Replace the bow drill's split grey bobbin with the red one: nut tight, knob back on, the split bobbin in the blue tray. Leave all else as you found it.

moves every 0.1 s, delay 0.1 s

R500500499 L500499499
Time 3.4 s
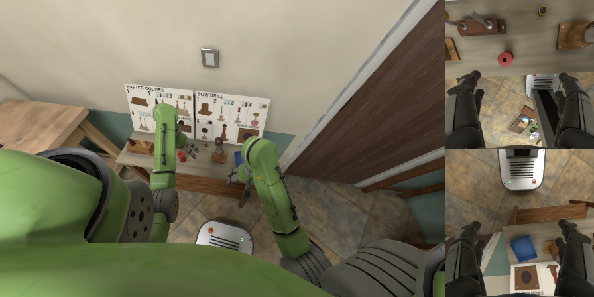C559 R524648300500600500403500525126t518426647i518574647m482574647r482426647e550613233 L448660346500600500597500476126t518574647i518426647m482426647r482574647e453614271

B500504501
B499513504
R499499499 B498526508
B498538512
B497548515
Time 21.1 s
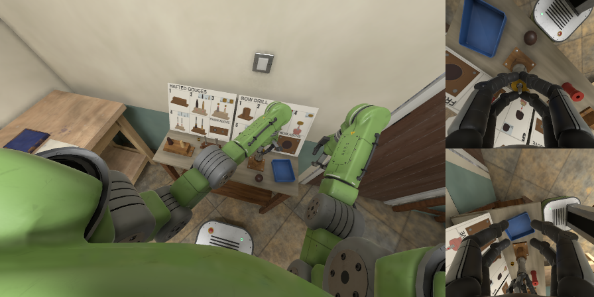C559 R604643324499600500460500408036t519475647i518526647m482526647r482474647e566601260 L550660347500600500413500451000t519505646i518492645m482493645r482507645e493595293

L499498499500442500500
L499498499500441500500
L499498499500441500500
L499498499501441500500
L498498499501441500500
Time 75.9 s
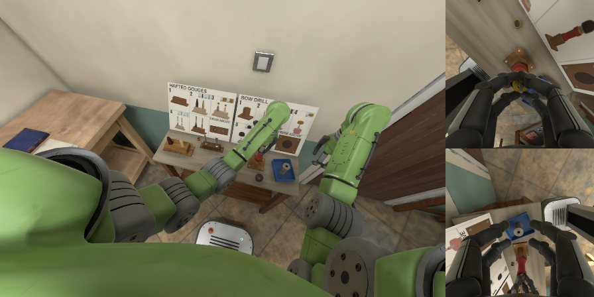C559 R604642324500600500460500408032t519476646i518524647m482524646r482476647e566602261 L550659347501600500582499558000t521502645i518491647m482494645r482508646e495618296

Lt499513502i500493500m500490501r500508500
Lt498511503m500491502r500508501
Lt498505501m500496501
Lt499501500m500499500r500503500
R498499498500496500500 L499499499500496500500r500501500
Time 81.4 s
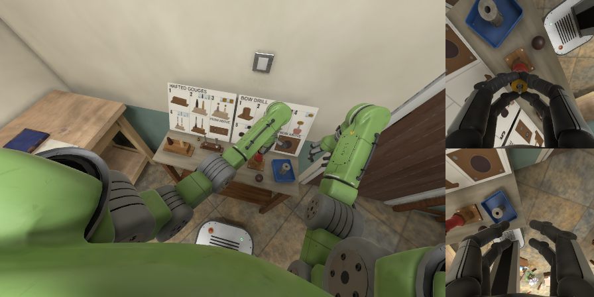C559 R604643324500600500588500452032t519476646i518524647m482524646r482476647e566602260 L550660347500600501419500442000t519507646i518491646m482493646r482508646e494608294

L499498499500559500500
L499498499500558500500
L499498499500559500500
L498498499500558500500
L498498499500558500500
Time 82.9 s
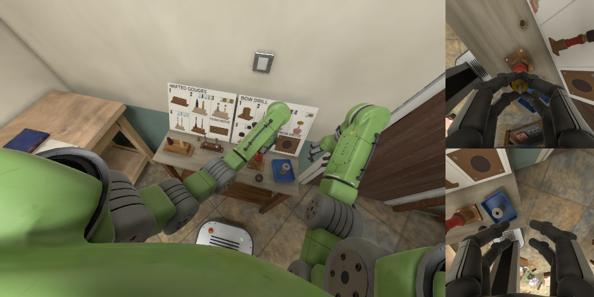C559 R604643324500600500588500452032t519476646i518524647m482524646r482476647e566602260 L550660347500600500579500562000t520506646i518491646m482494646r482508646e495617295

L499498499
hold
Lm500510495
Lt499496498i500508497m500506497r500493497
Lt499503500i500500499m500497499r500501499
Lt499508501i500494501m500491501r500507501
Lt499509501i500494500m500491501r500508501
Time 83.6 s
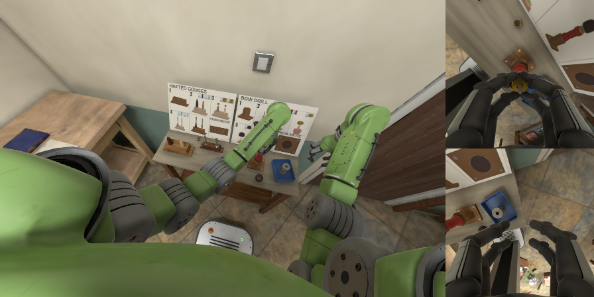C559 R604643324500600500588500452032t519476646i518524647m482524646r482476647e566602260 L550660347500600500581500558002t520508646i518490646m482493646r482508646e495617295

Lt499508500i500494500m500491501r500507500
Lt499503500m500494501r500504500
Li500499500m500498500r500501500
L498500499500497500500t500499500m500501500
L498499499500477500500i500501500r500499500
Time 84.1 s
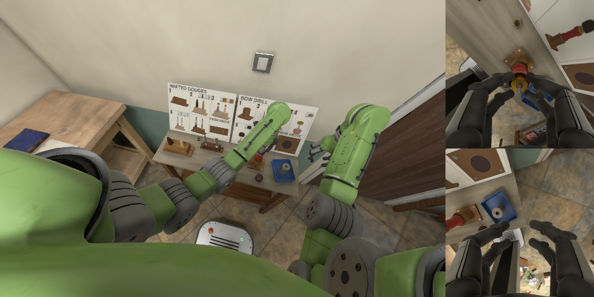C559 R604643324500600500588500452032t519476646i518524647m482524646r482476647e566602260 L550660347500600500581500558018t518517647i518483646m482483647r482516646e495617295

L498499499500456500500
L499499499500444499500
L499499499500442500500
L499499499500441500500
L499499499500442500500
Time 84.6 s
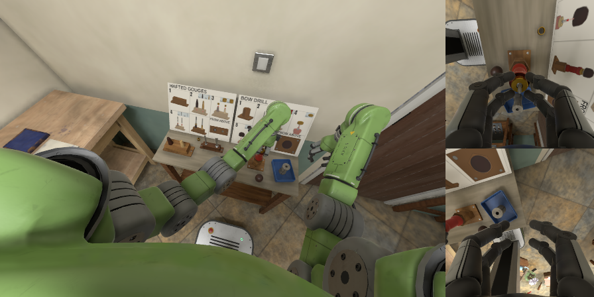C559 R604643324500600500588500452032t519476646i518524647m482524646r482476647e566602260 L550660347500600500522500598016t518516646i518484646m482484647r482516646e495614295

L498499499500441500500
L499498499500442500500e500495500
L498499499500442500500
L499499499500442500500
L499499499500441500500
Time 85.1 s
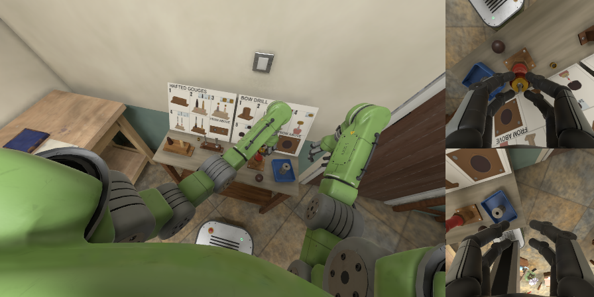C559 R604643324500600500588500452032t519476646i518524647m482524646r482476647e566601260 L550659347500600500434500575016t518516646i518484646m482484647r482516646e495611295

L499499499500441500500
L498499499500442499500
L498499499501442500500
L499500499500441500500e500494500
L499500499500441500500
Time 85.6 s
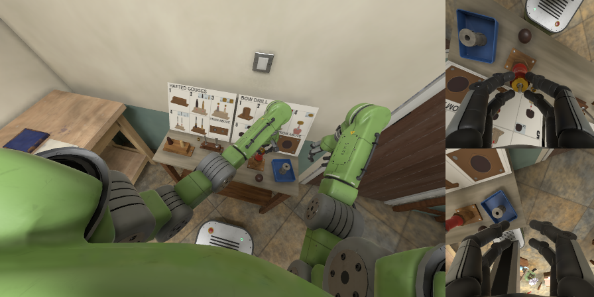C559 R604643324500600500588500452032t519476646i518524647m482524646r482476647e566601260 L550659347500600500404500471016t518516646i518484646m482484647r482516646e494606294

L498499500500442500500
L499499499500442500500
L499499499500442500500
L499499499501441500500e500493500
L498499499501441500500
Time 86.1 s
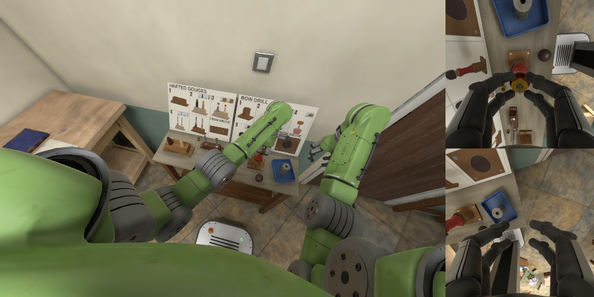C559 R604643324500600500588500452032t519476646i518524647m482524646r482476647e566601260 L550659347500600500468500405016t518516646i518484646m482484647r482516646e494601294

L498499499500442499500
L499499499500442499500
L499499499500445500500
L499499499500465500500e501496501
L499499499500486500500
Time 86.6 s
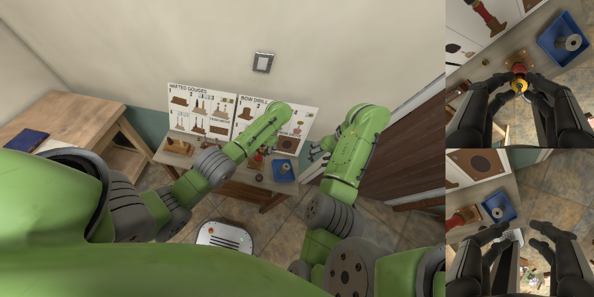C559 R604643324500600500588500452032t519476646i518524647m482524646r482476647e566601260 L550659347500600500566500425016t518516646i518484646m482484647r482516646e493597294

hold
hold
Lt500498500i500502500m500503500r500497500
Lt500495500i500504500m500505500r500495500
Li500505500m500505500
Lt500495500i500505500m500505500r500495500
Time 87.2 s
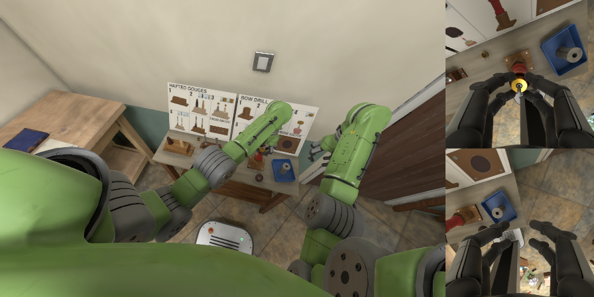C559 R604642324500600500588500452032t519476646i518524647m482524646r482476647e566601260 L550659347500600500580500441014t518515646i518485646m482485647r482514647e493596294

Lt500495500i500499500m500501500r500495500
Lt500499500i500502499m500503499r500498499
Lt500497498i500508497m500509496r500493497
Lt500494496i500514494m500514493r500489494
L498499499501504500500t500492496i500514494m500514494r500488494
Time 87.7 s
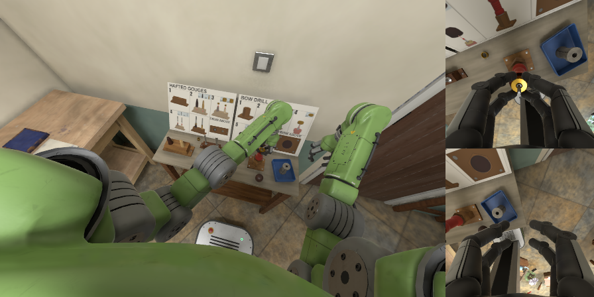C559 R604642324500600500588500452032t519476646i518524647m482524646r482476647e566601260 L550659347500600500580500440006t518510647i518488646m482489647r482510646e493596294

L498499499501523500500t500492496r500489495
L499498499500544500500i500509496m500510496
L499498499500556500500t499493497
L499498499500559500500i500510496
L499498499500558500500
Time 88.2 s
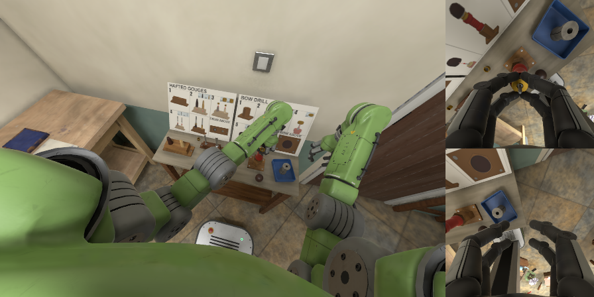C559 R604642324500600500588500452032t519476646i518524647m482524646r482476647e566601260 L550659347500600500540500408001t519508645i518492645m482493645r482508645e493599293

L498498499500558500500
L498498499500559500500
L498498499500559500500
L499498499500559500500
L499499499500558500500
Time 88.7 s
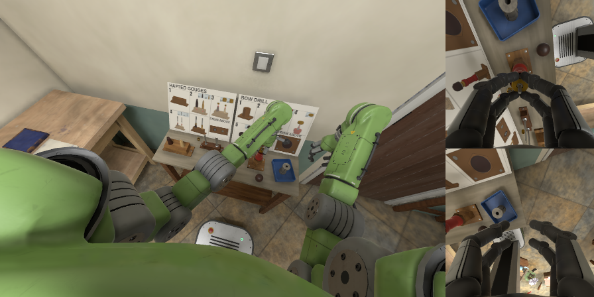C559 R604642324500600500588500452032t519476646i518524647m482524646r482476647e566601260 L550659347500600501440501420001t519508645i518491645m482493645r482508645e493603293

L499498499500558500500
L499498499500559500500
L499499499500559500500
L498499499500558500500
L498498499500558500500
